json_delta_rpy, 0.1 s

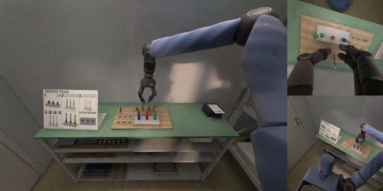R 771 -186 1056, -9 9 -99, 6 99 9, 20, tips 0 -22 176, 15 20 178, -15 20 178. Head -13 32. Camera 144 -25 1500, 83 -18 -53, -22 -98 0

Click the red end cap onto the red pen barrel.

{"arm": {"position": {"x": 10.9, "y": 18.2, "z": -7.9}, "rotation": {"roll": -0.1, "pitch": -0.1, "yaw": 1.8}}}
